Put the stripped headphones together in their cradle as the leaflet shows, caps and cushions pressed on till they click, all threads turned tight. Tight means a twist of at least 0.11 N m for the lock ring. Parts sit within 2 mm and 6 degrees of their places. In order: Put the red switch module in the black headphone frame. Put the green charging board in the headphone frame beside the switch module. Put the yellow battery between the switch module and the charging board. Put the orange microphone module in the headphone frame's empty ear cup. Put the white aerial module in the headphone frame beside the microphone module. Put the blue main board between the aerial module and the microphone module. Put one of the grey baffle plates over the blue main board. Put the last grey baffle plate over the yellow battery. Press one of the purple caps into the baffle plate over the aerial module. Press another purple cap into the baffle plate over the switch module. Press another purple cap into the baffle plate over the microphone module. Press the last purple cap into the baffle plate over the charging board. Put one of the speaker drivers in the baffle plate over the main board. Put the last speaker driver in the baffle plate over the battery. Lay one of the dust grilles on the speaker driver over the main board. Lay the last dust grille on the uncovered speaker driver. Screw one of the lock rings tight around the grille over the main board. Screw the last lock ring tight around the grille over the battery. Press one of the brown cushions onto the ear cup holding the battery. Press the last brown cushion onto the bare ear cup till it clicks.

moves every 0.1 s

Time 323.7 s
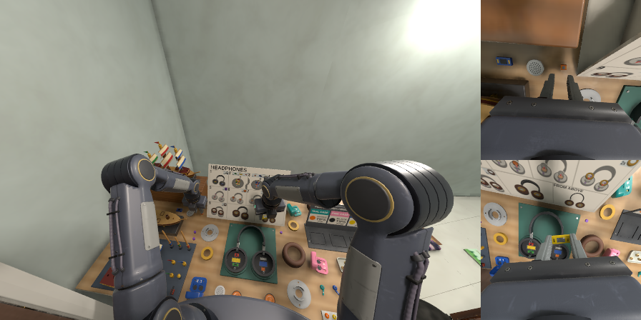C538 R522654345498599514599500514035e549540287 L441687375501600508599500487024e428567323

R453524458500511501500
R453524458500511501500
R454527460500510501500
R461535465500509500500
R468545470500508500500
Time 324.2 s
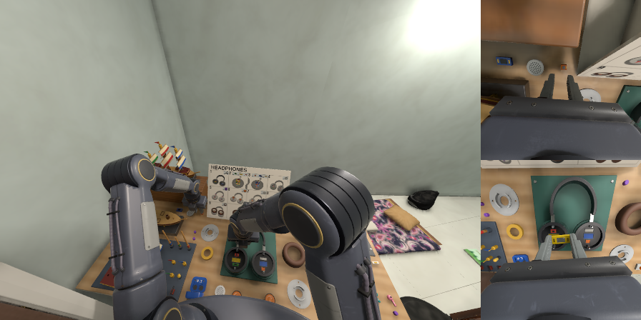C538 R499668325501599514600500495035e524544283 L442687375501600508599500487024e428567323

R479548481500506501500
R490544490500504501500
R497533496
R499520498500501500500
R500509499
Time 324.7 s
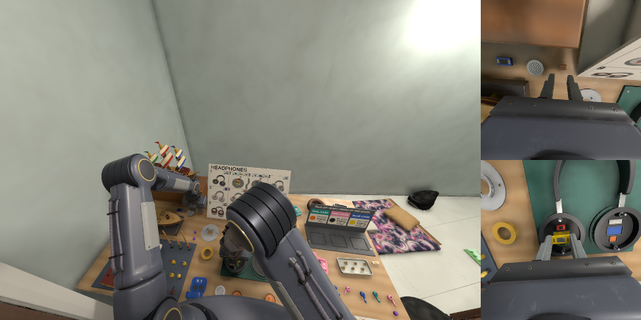C538 R493688319501599514599500488035e507556288 L442688375501600508599500487024e429567323

R501504499
hold
hold
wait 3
R502499499 L502499499
hold
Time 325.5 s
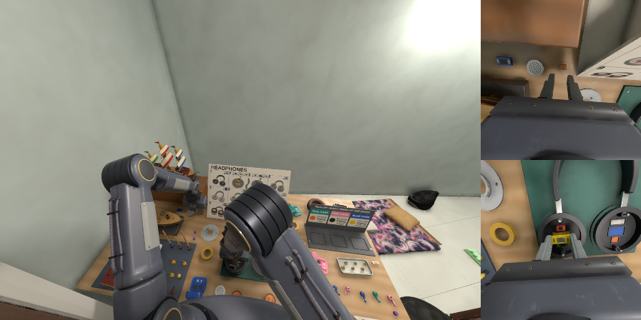C538 R493689319502599514599500488035e506557288 L442687375501600508599500487024e429567323

hold
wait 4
R501503499
R501506499
R501507499
R501507499
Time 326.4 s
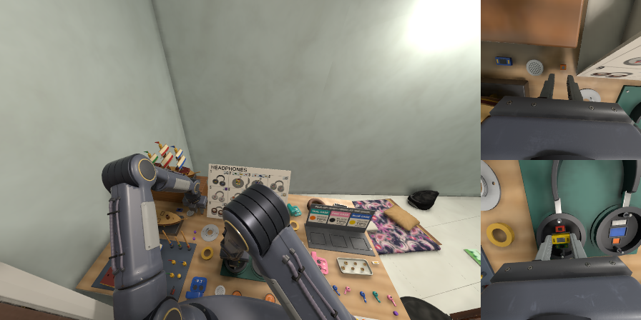C538 R494691319502599514599500489035e505559289 L442687375501600508599500487024e429567323

R501507499
R501505499
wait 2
R501500499
R501498499
hold
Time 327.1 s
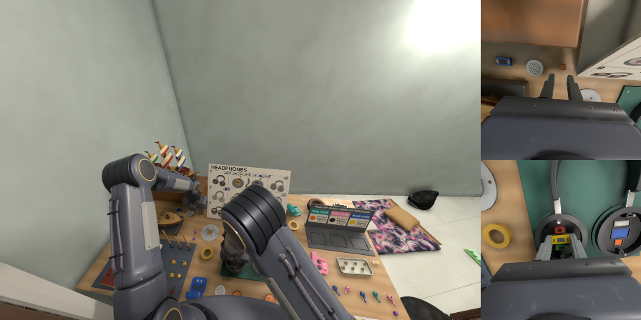C538 R494693319502599514599500488035e504560290 L442688375501600508599500487024e429567323

L501498499
R501500499
R501501499
R500502499
R500502499
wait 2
R501500499
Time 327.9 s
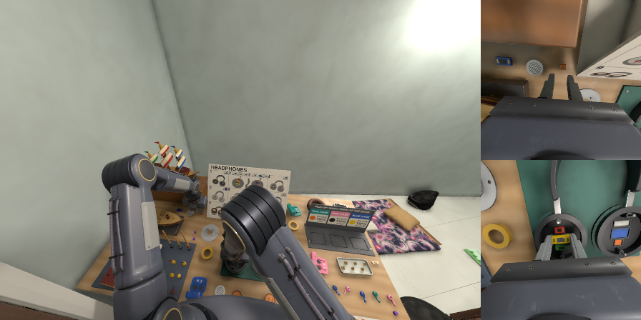C538 R494693319502599514599500488035e504560290 L442687375501600508599500487024e429567323

R501498499
hold
hold
R500500499
R500501499
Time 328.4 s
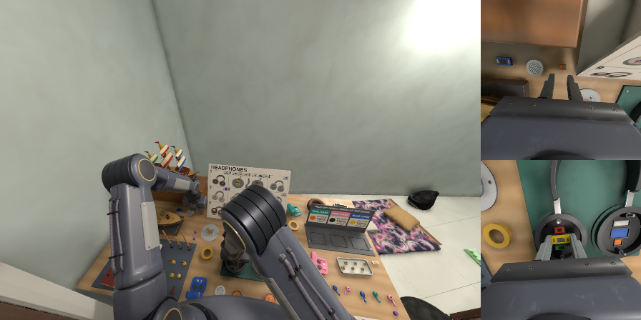C538 R494693319502599514599500488035e504560290 L442687375501600508599500487024e429567323

R500502499
R501502499
hold
hold
R501500499
R501498499
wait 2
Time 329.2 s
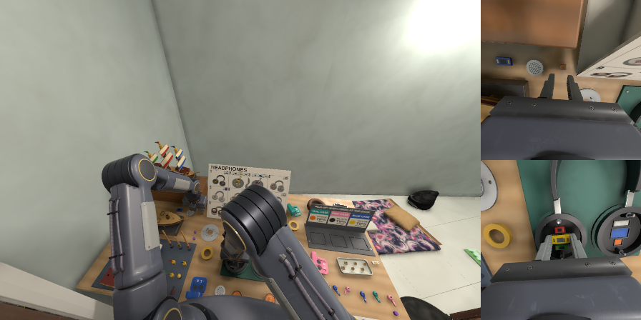C538 R494693319502599514599500488035e504560290 L442687375501600508599500487024e429567323

R500500499
R500501499
R500502499
R501502499
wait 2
L500506502
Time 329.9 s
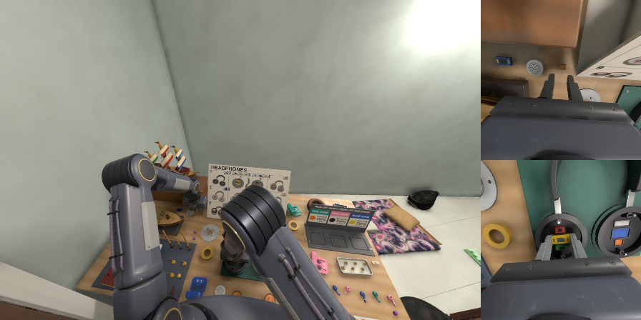C538 R494693319502599514599500488035e504560290 L442687375501600508599500487024e429567323

L501513505
L503517507
L505515508501500500500
L504512505
L503508501
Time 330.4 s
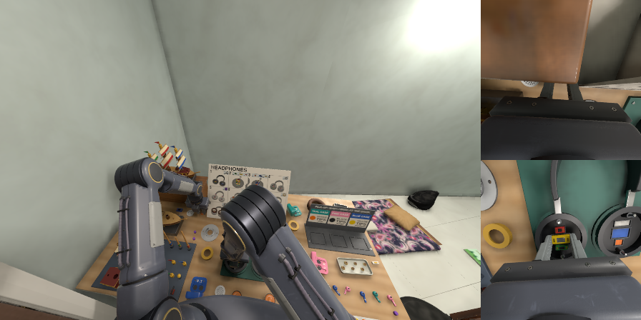C538 R494693319502599514599500488035e504560290 L443695379501600509599500487024e430573328

L501505499
L501502500
L500500500
hold
hold
R501499499
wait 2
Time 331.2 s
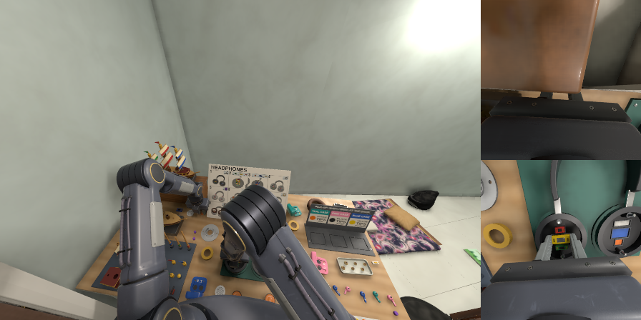C538 R494693319502599514599500488035e504560290 L443697379501600509599500487024e430575328

hold
R500500499500500500510 L501499499500500500485
R500500499500500500505
hold
hold
hold
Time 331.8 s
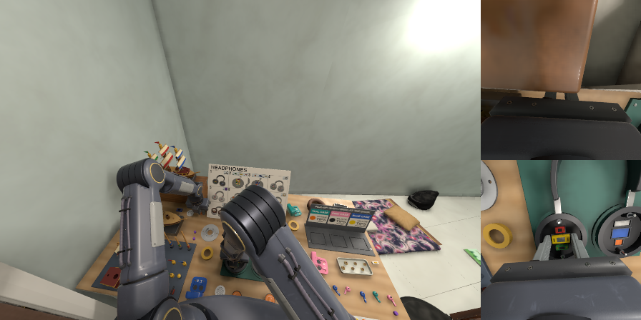C538 R493693319502599514599500488040e504560290 L443697379501600509599500487013e430575328

hold
R501495499 L500496498
R501485499 L498487495
R506475499500500501500 L497478491
R516468499 L499473488
R530469499499499500500 L503473487
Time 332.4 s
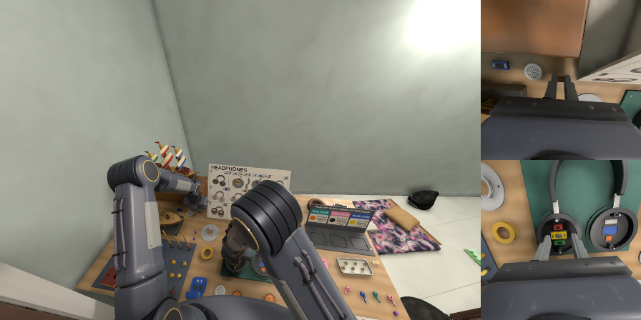C538 R496684319501599514599501488040e511553287 L442689376502600509599500487013e429568324

R546478499 L509474485
R558489498499499500497 L515479481
R564496498499499500500 L524483475
R565499498498499500500 L534489469500501500500
R564500498498499500500 L544494463
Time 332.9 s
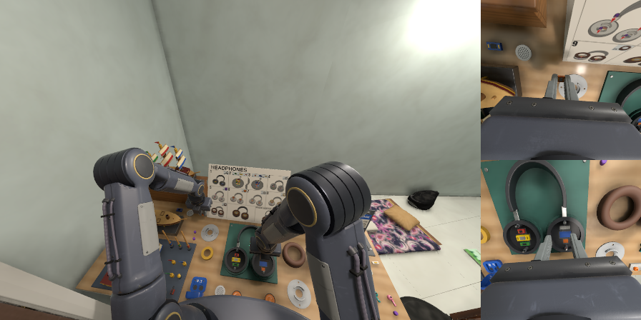C538 R524678319500599511600501491037e534545291 L452680365502600509599500487013e435557317

R564500498499499500500 L549498460500501500500
R565500498499498500500 L553500457499501500500
R564500498498498500500 L553500457499502500500
R564500499 L554500457500502500500
R565500498498499499500 L553500457500502500500
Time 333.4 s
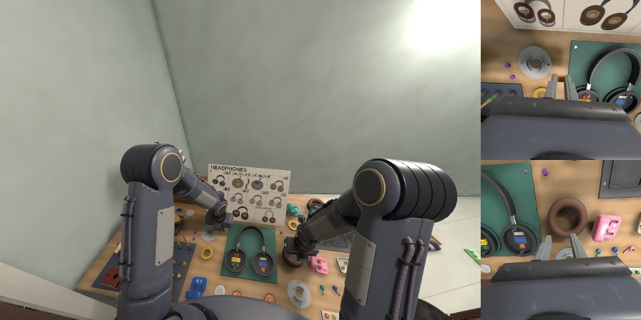C538 R557678319499600508600501493037e563545293 L479679345502600509599500484013e456550312

R564500498498499499500 L552500457
R565499498498498499500 L553500457500502500500
R564499498498498500500 L552500457500502500500
R563500498498499500500 L552501457
R562500498498499500500 L550503459499501500500
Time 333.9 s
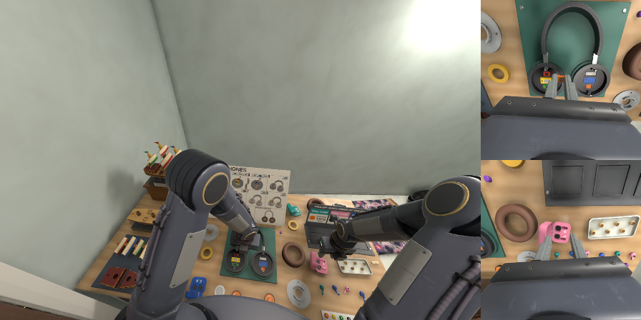C538 R587678319499600505600501496037e588548284 L503680326501600509598501482013e481548301

R564500498 L546507462
R562499498499499499500 L535514471500501499500
R563499498498499499500 L524520480
R561499499498498500500 L510519491
R561501499 L502515498
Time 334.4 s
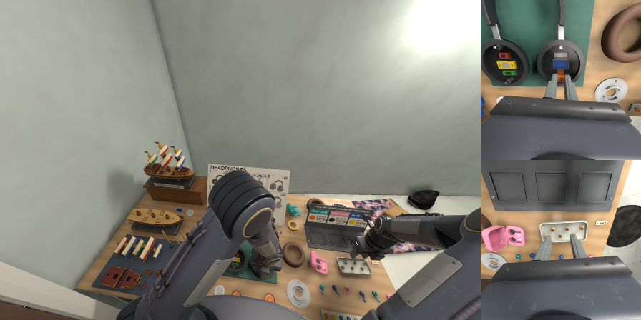C538 R623679319499600501600501499037e603555278 L522687311501600509598500480013e499554293

R561503498499499499500 L499509500
R554507498499499499500
R539513499
R525518499
R511517499
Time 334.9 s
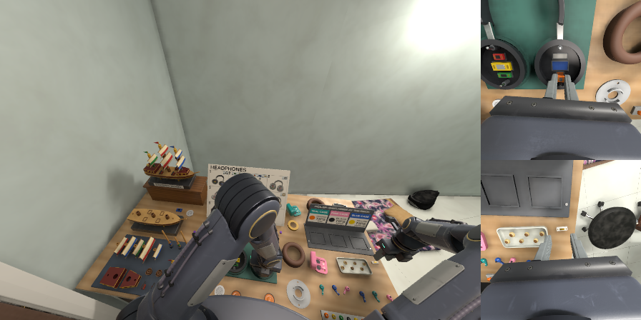C538 R647684319499600500600501500037e613567279 L522690311502600509598500480013e500556294

R502513499
R499507500
hold
R499499499
hold
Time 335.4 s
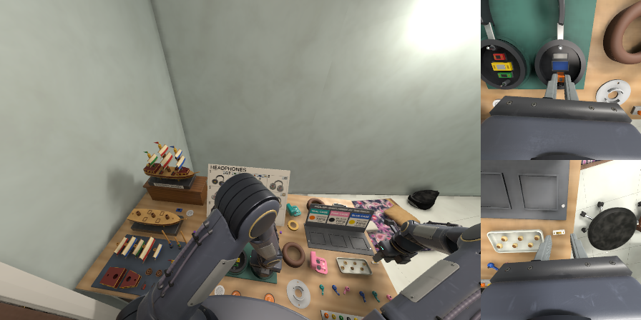C538 R648688319499600500600501500037e615570280 L522690311502600509598500480013e500556294

hold
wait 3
R497499500 L498500499
L497500499
hold
hold
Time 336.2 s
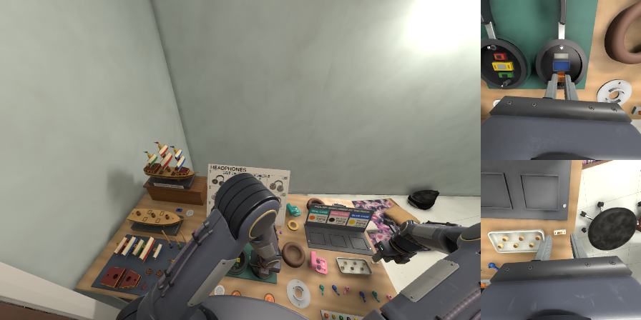C538 R648688319499600500600501500037e615570280 L521690311502600509598500480013e500556294

hold
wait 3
R498509499 L500503501500496500500
R497519500 L500505502500492500500
R497521500499500499500 L500506501500493500500
R498514500 L500506500
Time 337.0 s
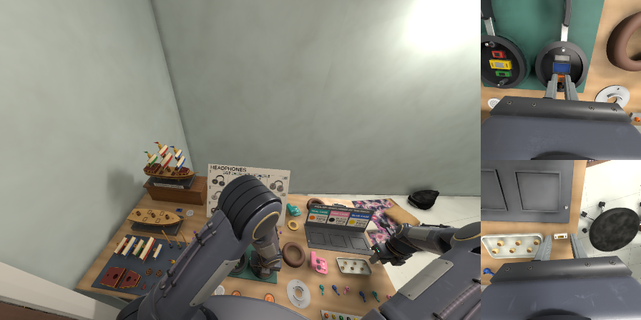C538 R647693319499600500600501500037e616574282 L522691311501600509599500487013e502558294

R499507500 L499505499
L499503499
L499502499
R499499499
hold
hold
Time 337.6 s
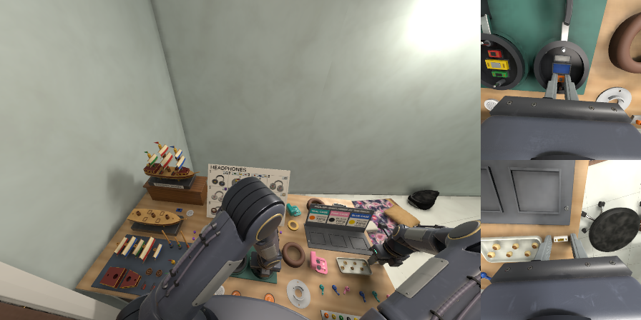C538 R647697320500600499600500500037e616575283 L522693311501600509599500488013e503559294

R499499499500500500486 L499500499500500500510
L499500499500500500505
hold
hold
hold
hold
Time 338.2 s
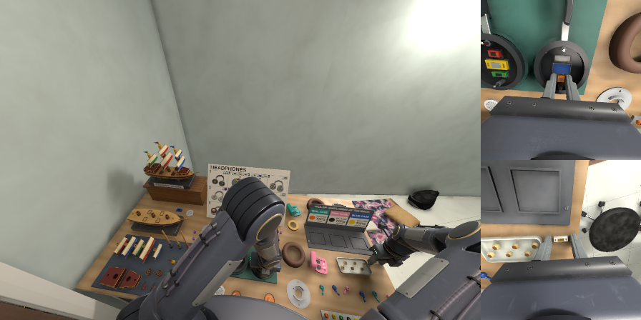C538 R647697319500600499600500500037e616575283 L522693311501600508599500488018e503559294

hold
hold
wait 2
R499492499 L499493500
R499481499 L499481500e485486500
R493468500 L495467502e472476499
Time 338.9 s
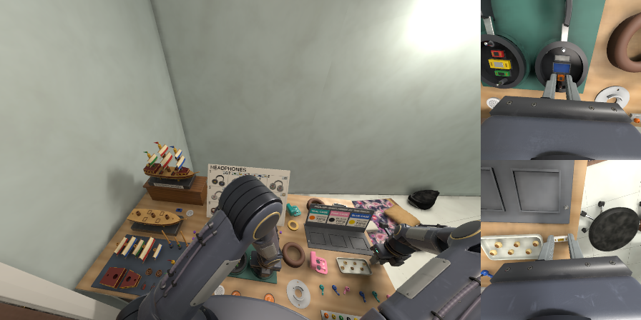C538 R647693319500600499600500500027e615573282 L522690311501600508599500488018e501557294

R484459500 L487458507
R471461500 L474459515
R456470500500501500500 L461468525501500500500
R444484501500502501500 L452482531501500500528
R439493501 L447490535
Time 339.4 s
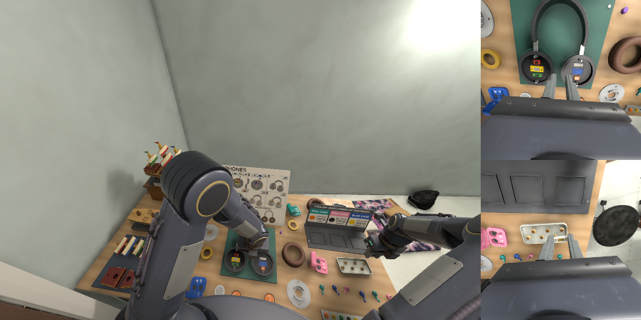C538 R633678320501600500600499499027e604557279 L510674319501600509599500488018e478544296

R438498501500501500500 L446494535
R436499501500502500500 L445495536501500500500
R436498500500502500500 L446496535
R435499500500502501500e477489510 L446495536
R436499501 L445495536501500500500
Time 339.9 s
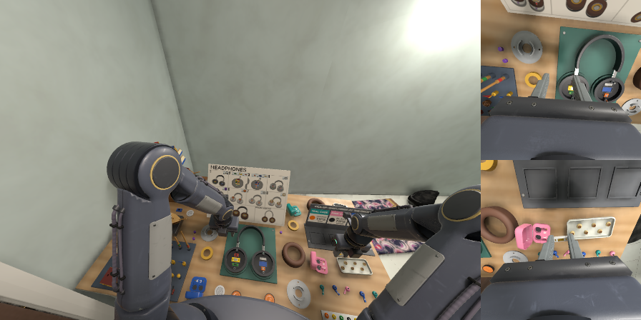C538 R601677320500600500600500496027e592549283 L482671338502600510599500488046e454544304

R436499501500502500500 L445495536502500500500
R436499501500502500500 L446496535
R436499500500502500500 L446495536
R437499500500502501500 L446495536
R437499501501502501500 L447495535501500500500
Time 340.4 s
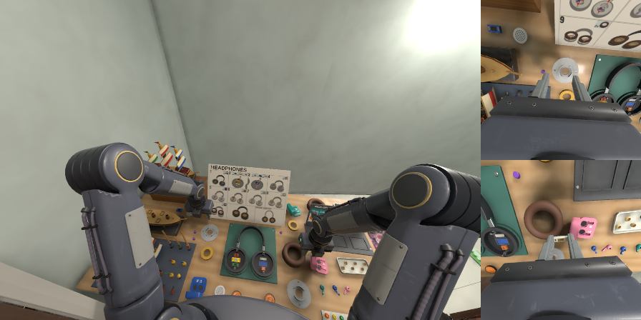C538 R569677320501600500600499493027e574546291 L454669356502599511599500488046e434548306

R436499501 L446495536502500500500
R437499501500502500500 L447495535
R438502500 L447496535
R441506500 L447498535
R451514500500501501500 L451507533501500501500
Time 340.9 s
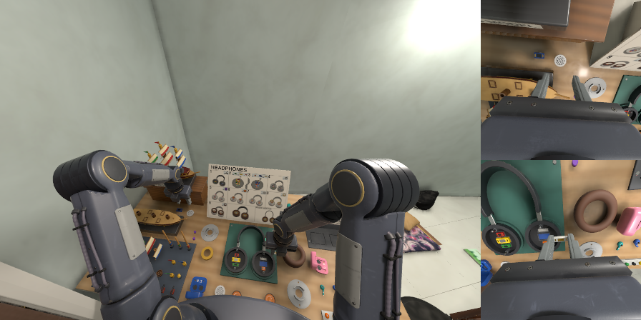C538 R536677320501600500599499490027e550546297 L426667374502599512599499488046e421556310

R465524500 L459520528
R482527500 L473532519501500500500
R493521500 L485539510
R499513499 L494537504
R501506499 L499525500
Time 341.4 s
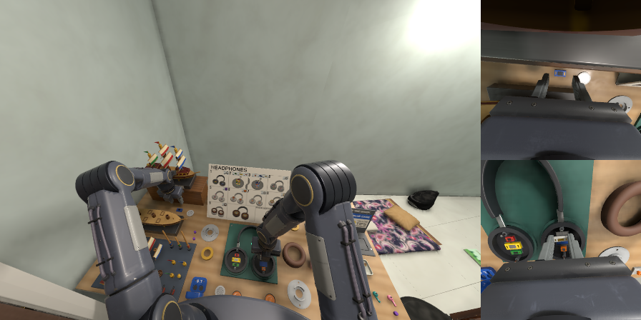C538 R523688320500600500599500489027e538555304 L410681385502599513599499488046e415571319

R502502499 L501514499
L501506498
L501502499
hold
hold
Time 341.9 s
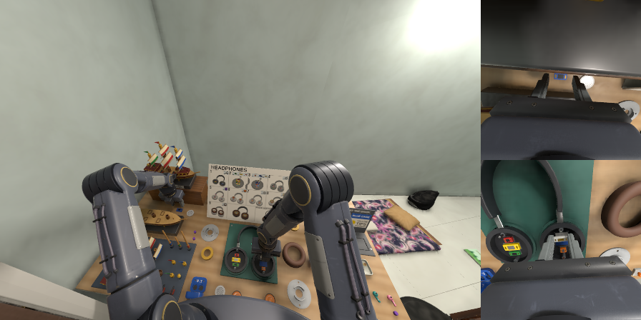C538 R523689321500600500599500489027e537555304 L410687385502599513599500488046e415574321

hold
hold
R501500499
R502500499 L502498499
hold
R502500498 L502498499
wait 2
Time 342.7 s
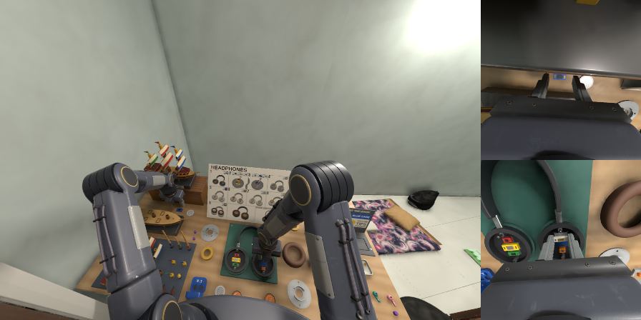C538 R524690320500600500599500489027e537555305 L410687385502599513599500488046e415574321

hold
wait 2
R501502500 L500511495
R501505501 L499522492501500500500
R501507501 L499523493
R501507499501500500500 L499515498
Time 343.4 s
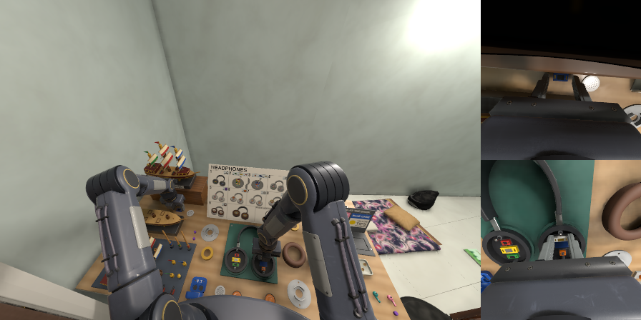C538 R524692321500600500599500489027e537557306 L410694383502599514599500488046e414577322

R501506498 L500508499
R500504499 L500504499
hold
R501500499
hold
hold
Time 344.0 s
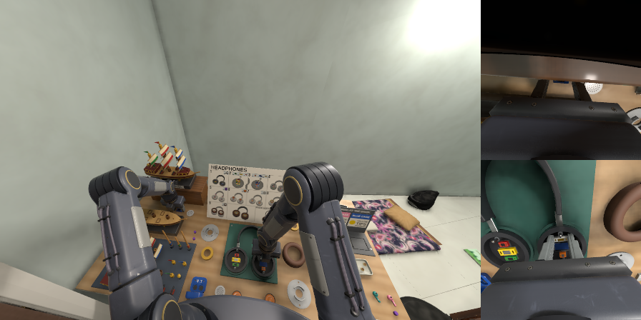C538 R524693321500600501599500489027e535558307 L410696383502599514599500488046e414579323

R501500499500500500510 L501498499500500501481
R501500499500500500505
hold
L501499499
hold
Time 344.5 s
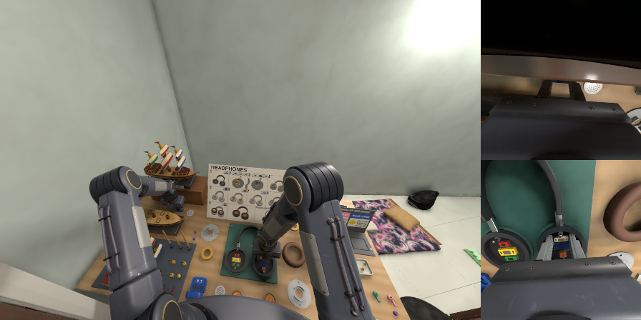C538 R524693321500600500599500489032e535558307 L410696383501599514599501488031e414579323

hold
R501494499 L501493499
R501482499 L501481499
R507469496 L504464498
R519458493 L509450494e502468480
R533456488 L520449487e507463478
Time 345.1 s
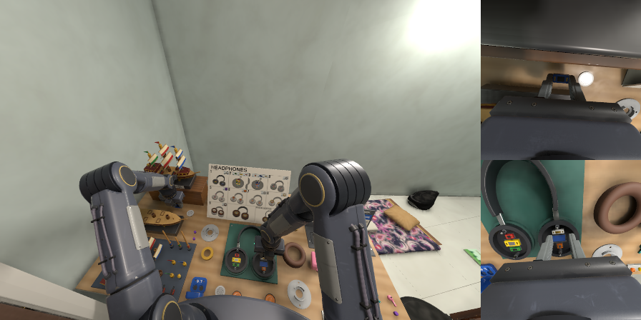C538 R527682320500600501599500489032e543549299 L412684382501599514599501488031e415570318

R544461485 L534461478
R550466482 L546477471
R553467480 L555491466
R551467478 L558499464
R549469477 L557502464
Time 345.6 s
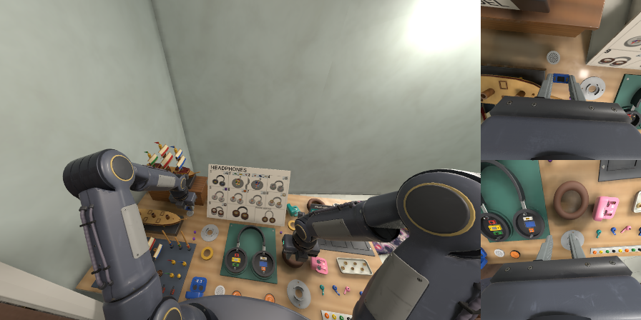C538 R551664311499600501599501489032e568537276 L434673369501599514599501488031e426554311

R546471477 L558502464
R540474479 L558502463
R531479483 L559502463
R521486488 L557502464
R511492493 L558502464
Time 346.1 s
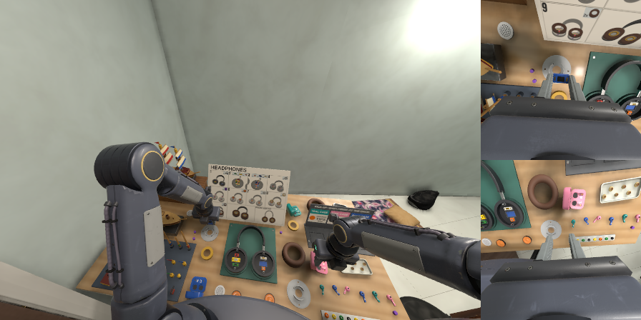C538 R570652302499600501599501489032e579534251 L464674351501599514599501488031e448547309

R505496497 L558502463
L557502464
L558502464
R499500499 L557502464
L558502463
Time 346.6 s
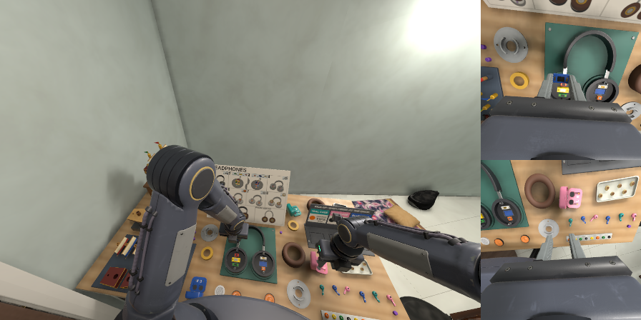C538 R571651302500600500599500489032e579534249 L495676333501599514599501488031e475546301

L557504463
L556507465
L549515469
L536525476
L520528486
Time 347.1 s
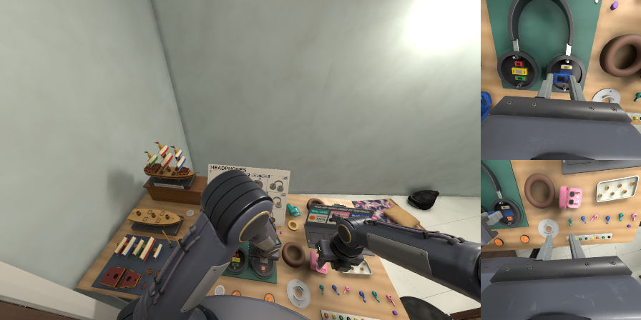C538 R571651302500600500599500489032e579534250 L521683317500599514599501488031e498552290

L508523495
L501514499
L498507500
hold
hold
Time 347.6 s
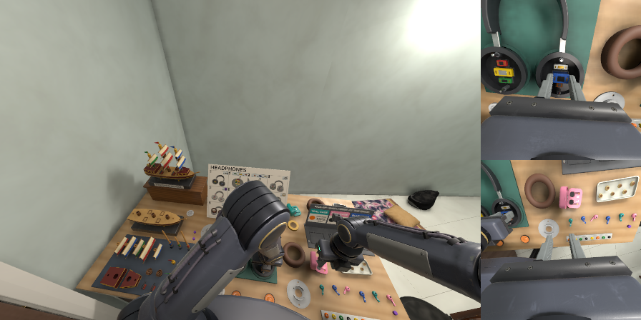C538 R571651302500600500599500489032e579534250 L523690316501599514599501488031e505557290

hold
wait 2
R498499500 L497500500
R497499500
hold
hold
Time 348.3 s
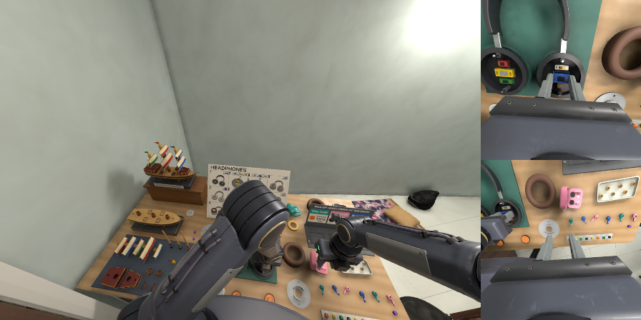C538 R571651302500600500599500489032e579534250 L523690316501599514599501488031e504557291

hold
hold
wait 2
L499502499499499499500
L499505499
L499506499
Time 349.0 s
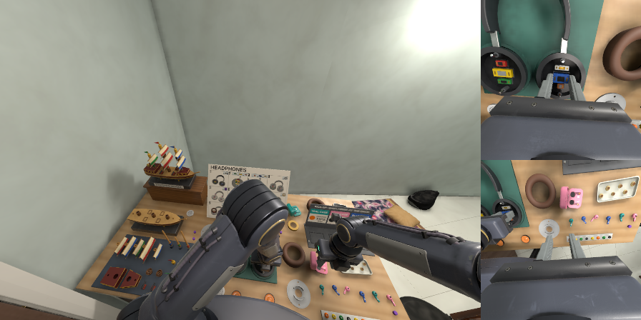C538 R571651302500600500599500489032e579534250 L523692316502599513599500489031e504558292

L500505499
L499504499
L499503499
hold
hold
L499500500500500500510
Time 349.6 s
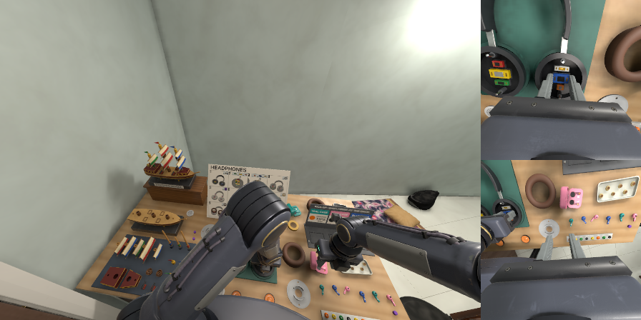C538 R570651302500600500599500489032e579534250 L523693316502599513599500489031e506560292

L499500500500500500505
hold
hold
L500498499
L499490498498500500500
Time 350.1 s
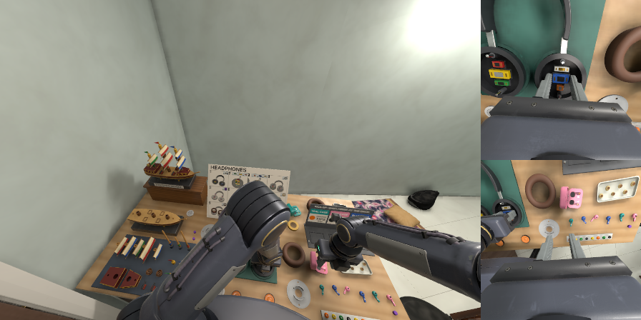C538 R570651302500600500599500489032e579534250 L523693316501599513599500489036e506560292

L499481498495500500500
L498474498492500501500
L499472497491500501500
L499477497493500501500e471489513
L499484498496500500500e481493508
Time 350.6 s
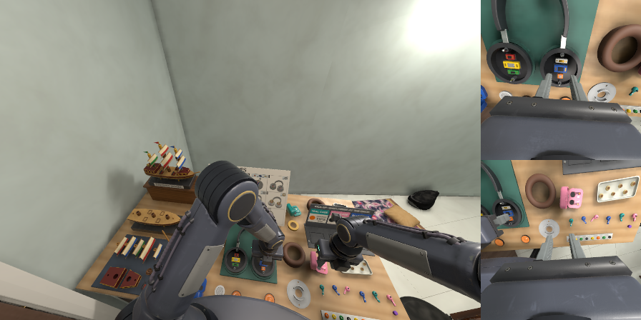C538 R571651302500600500599500489032e579534250 L523681315500600501599500489036e492552298

L499492499498500500500
hold
L499500499
hold
B499500500
B490500500
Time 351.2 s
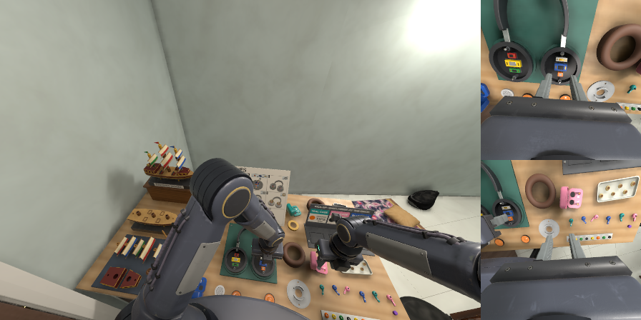C538 R571651302500600500599500489032e579534250 L523680315500600500599500489036e489551299

B475500500
B460500501
B451500501
B450500501
B457501501
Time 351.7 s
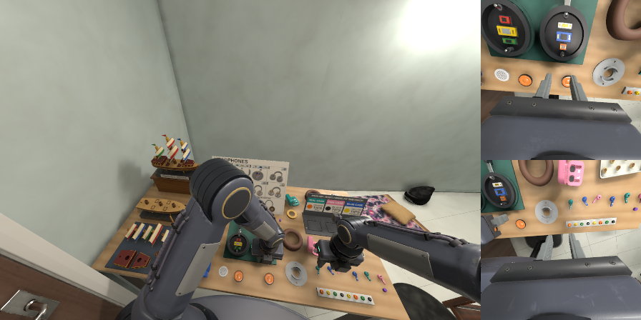C538 R570651302500600501599500489032e579534250 L523679315500600500599500489036e490551299

B473501501
hold
hold
hold
hold
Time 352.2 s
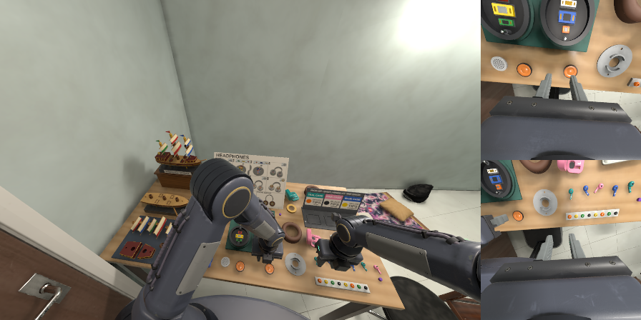C538 R571651302500600500599500489032e579534250 L523680315500600500599500489036e489552299

hold
hold
hold
hold
R495509504500496500529 L499491499500500500525
